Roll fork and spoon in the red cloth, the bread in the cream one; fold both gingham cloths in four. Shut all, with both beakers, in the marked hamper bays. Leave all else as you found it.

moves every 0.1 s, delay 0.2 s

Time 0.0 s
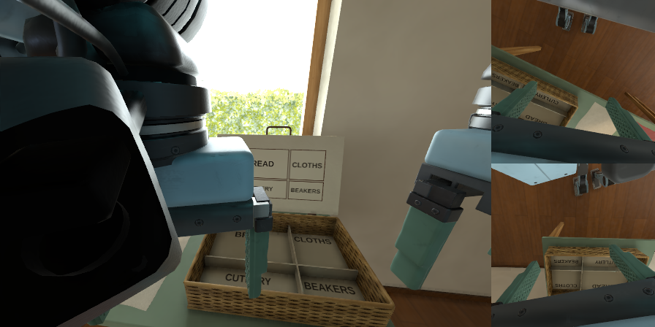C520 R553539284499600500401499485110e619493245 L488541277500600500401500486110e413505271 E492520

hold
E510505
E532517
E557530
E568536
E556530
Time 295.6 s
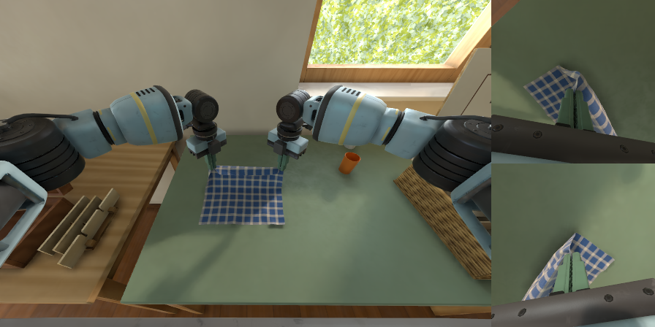C545 R531608353500600495572497430001e587547302 L473607353501600495571503571002e417548302 E500545

R500508510502500500500 L499508510503500500500
R500504506502500500500
L500502501
hold
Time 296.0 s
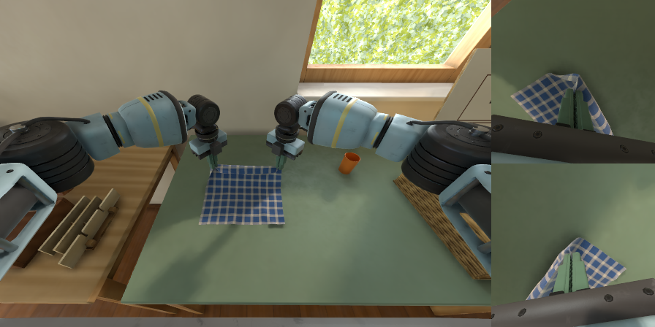C545 R531612359500600499571500430001e584550303 L473611359501600500571500571002e420549303 E500545

hold
hold
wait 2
R500499496 L500499496
R500498492501500500500 L500498492502500501500
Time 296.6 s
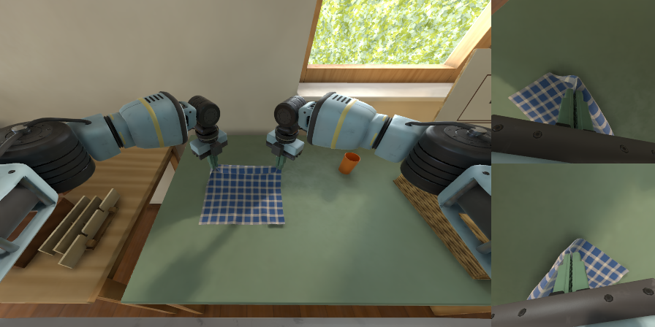C545 R531613359500600500571500430001e584550303 L473612359501600500571499571002e420549303 E500545

R500498489503500500500 L500497489503500501500
R500497486503501500500 L500497486503500500500
R501497485503501500500 L500497486503500500500
R500497485503500500500 L500497486503500500500
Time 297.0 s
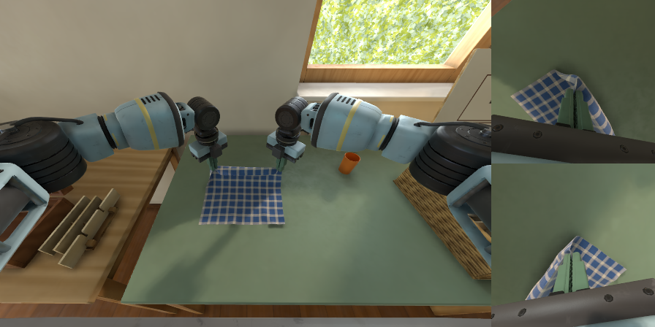C545 R531612356500600503571502430001e587549302 L473611355500600503571498571002e417548302 E500545

R500499485503500500500 L500499485503500500500
R501500485503500500500e513495495 L499500485503500500500
R500502485503500500500 L500502485503501500500
R500503486504500500500 L500503486504500500500
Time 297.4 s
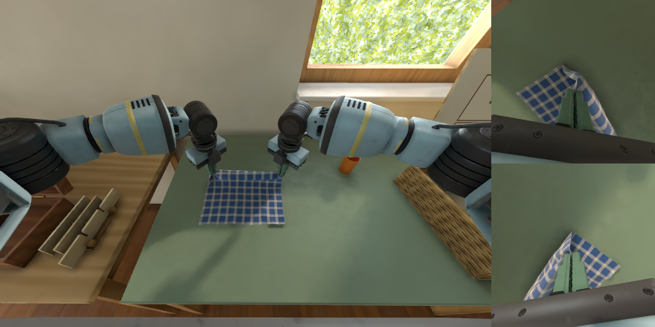C545 R531611349500600508571506430001e594548300 L473610349500600508571494571002e411547300 E500545

R500504486504501500500 L500504486504500500500
R500504486504501500500 L500504486504500500500
R500505485504500500500 L500505485504500500500e491497496
R500505486503500500500 L500505486503500500500
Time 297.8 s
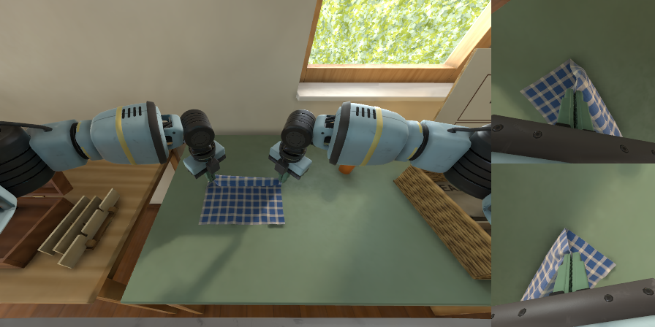C545 R531612343500599514571510430001e598547298 L473611343500599514571490570002e406547299 E500545

R500505486503500500500 L500505486503500500500
R500506486504500500500 L500506486504500500500
R500507487505500500500 L500507487504500500500
R500508488505500500500 L500508488504501500500
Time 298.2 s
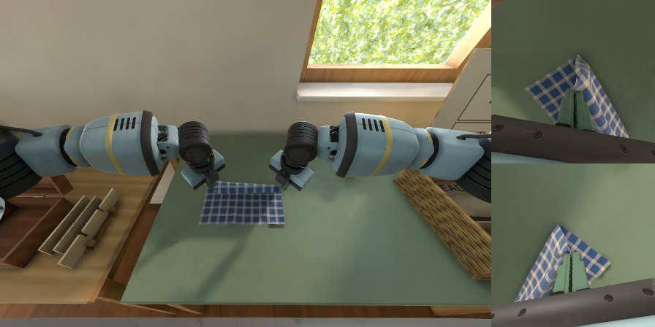C545 R531614337500598518571513430001e602548297 L473613337500598519571487570002e403547297 E500545

R500508488504500500500 L500509488504501500500
R500509488504500500500 L500509488505500500500
R500509488505500500500e503501498 L500508488505500500500
R500509488505500500500 L500508487504500500500
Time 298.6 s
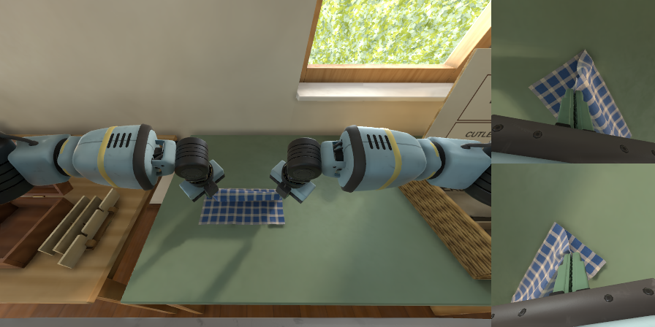C545 R531617332500597525571518432001e604549295 L473617332500597525571482568002e400548296 E500545

R500509488504500500500 L500509488504500500500
R500510489504500500500 L500511489504500500500
R500510489505500500500 L500510489505500500500
R500510489504500500500 L500510489505500500500
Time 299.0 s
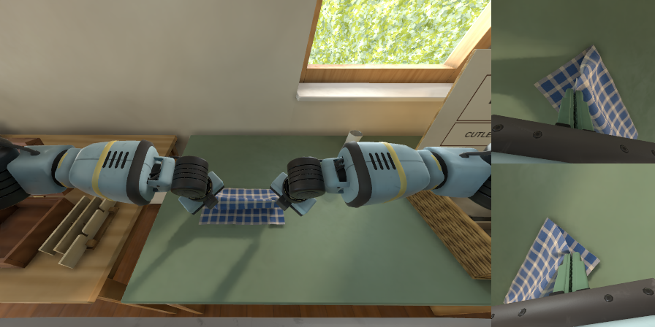C545 R531621327500595532571523433001e605551295 L473621327500595532571478567002e399551295 E500545

R500508491503500500500 L500509491503500500500
R501506494503500500500 L500506494502500500500
L500503497
R500501499
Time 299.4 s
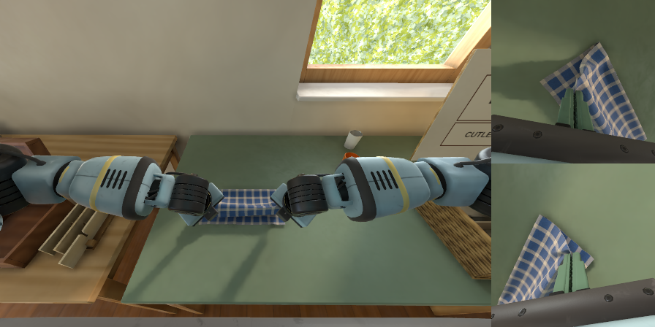C545 R531626322500593538571527435001e606554294 L473625322500593538571473565002e398554295 E500545

hold
hold
R500502499500500501500 L499502499
R500504498499499502500 L499504499500501498500
R499506497499499503500 L499506499499502497500
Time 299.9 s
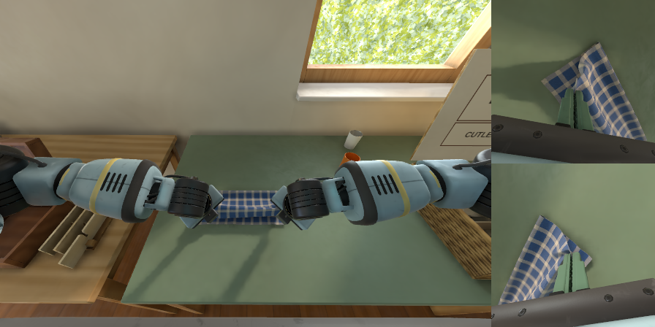C545 R531626321500592539571528435001e606555294 L473626322500592539571473565002e398555295 E500545

R499507497499499504500 L498507498499502496500
R499508496499498505500 L498508498499502496500
R499508496498498505500 L498508498498501495500
R499508496498498504500 L499508498498501495500
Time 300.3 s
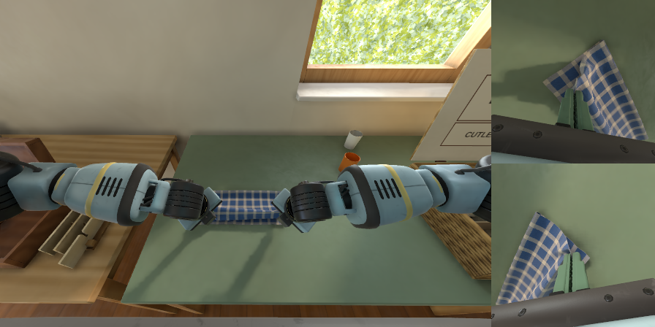C545 R531629320494593537570530436001e608557293 L472628321505593538571470564002e396556293 E500545

R499508496499498504500 L498508498499502496500
R499507497499499504500 L498506499499502497500
R500505497499499503500 L499505499499501497500
hold
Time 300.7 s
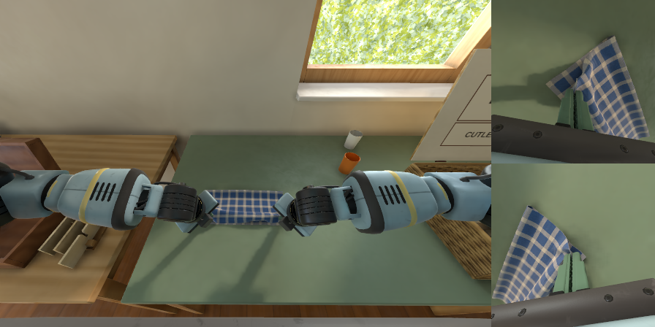C545 R530632318487593535570533437001e611559290 L472632320512593535570467563002e392559290 E500545

hold
hold
hold
R500500500500500500513 L500500500500500500513
hold
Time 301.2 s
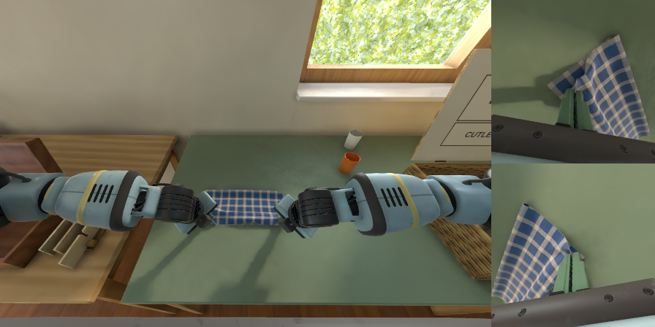C545 R530633318485593534570534437001e612560289 L471633320514593535570466563002e390560289 E500545

hold
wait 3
R503500497498500500500 L497500497498500501500
R506500493495501499500 L494500494496500501500
R510500490493501498500 L491500491495500501500e496493498
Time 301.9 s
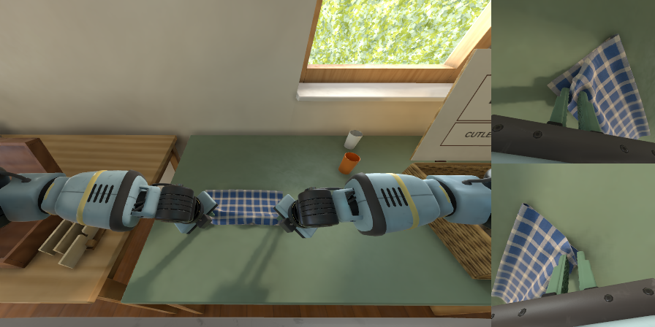C545 R530633318485593534570534437014e612560289 L471633320514593535570466563015e390560289 E500545

R512500488491501497500 L489500488493499501500
R512497488492501498500 L488500487492499502500
R511493489494500499500 L488499488493499502500
R509490491497500499500 L489496490495500502500
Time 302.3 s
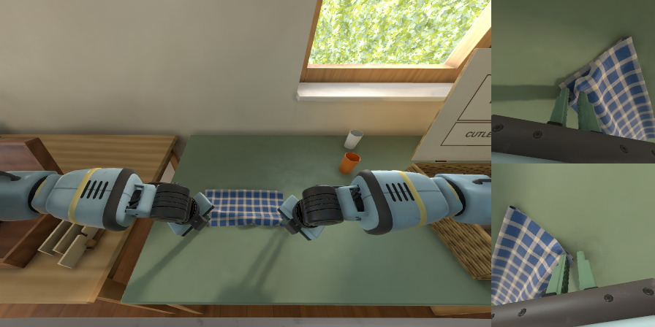C545 R534633314488596525570526433014e614558288 L468632316513595527570472566015e388557288 E500545

R507487494499500499511e506489496 L491492492497500501500
R508486495499501499500e508488495 L493489494
R509486497499502500500 L493488496499500500511
R511488498498504500500 L494489499499502501500
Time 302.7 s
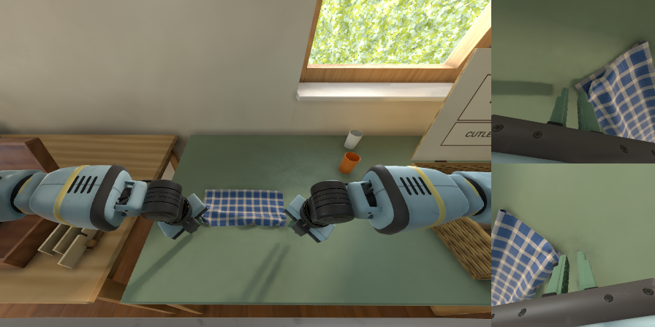C545 R538630310490597520570521432014e618555286 L464631312510597520570479568015e385555286 E500545

R514489500497505499500 L495489503498504501500
R515491499496506498500 L494492506497506502500
R514490500496506499500 L494494508497507503500
R514490500496506499500 L494494509497508503500
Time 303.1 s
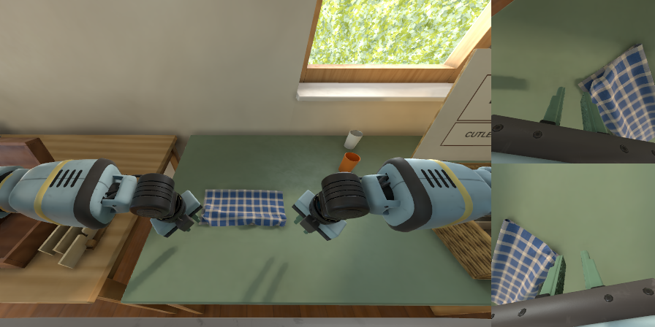C545 R542624309491598518567519429025e622552283 L461626311510598519572480567026e383552284 E500545

R515490500496506499500 L494493509497508503500
R515490500496506499500 L494493510497508503500
R515490500496506499500 L495494510497508502500
R514490500496506499500 L495494509497508502500
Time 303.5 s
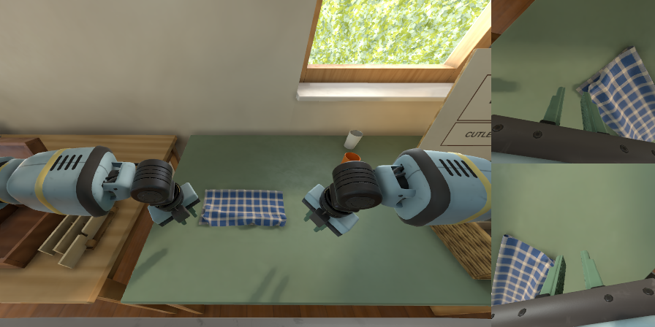C545 R549619309494599512560513421025e625549279 L458623315507599512580487558026e383549284 E500545

R514490500497506499500 L494493509497508503500
R515490500497506498500 L494493509497508503500
R515490500496507498500 L494494509496508503500
R514490500496506499500 L494494509496508503500
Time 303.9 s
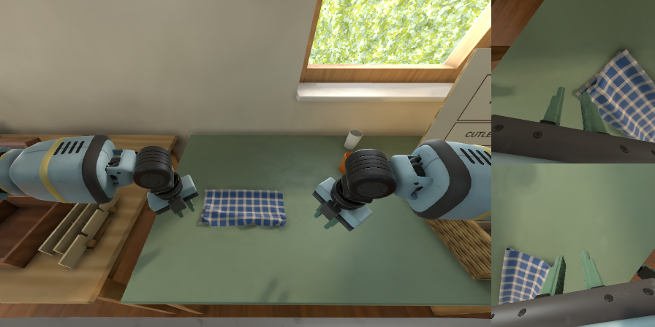C545 R556615309497600507553508415025e628547276 L455620319505600507587492548026e384547285 E500545

R514490500496506499500e505492493 L495494509497507502500
R512492500497505499500 L495495507498506502500
R508494500498504499500 L496496505498505502500
R504497499 L498498503
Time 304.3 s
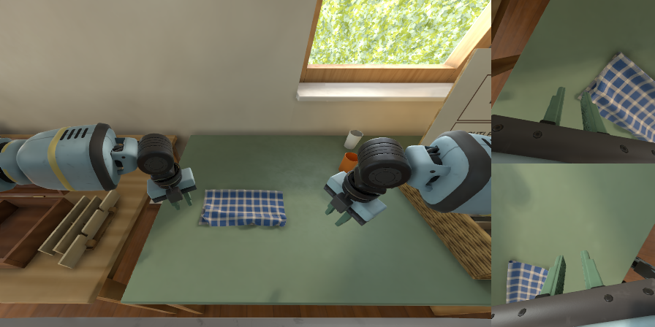C545 R562611309499600502545502411025e631545272 L453618323502600501592498538026e386545286 E500545

L500499501500501500500
R500500500
hold
L500500500500499500534
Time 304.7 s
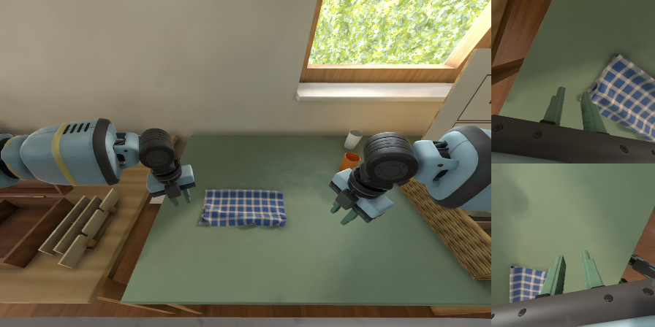C545 R564609309500600500541500409025e632544271 L452616324500600500594500534026e386545287 E500545

L500501500499497499500
L499503499498493498500e497499498
L499505498497489496500
L499506497497487495500
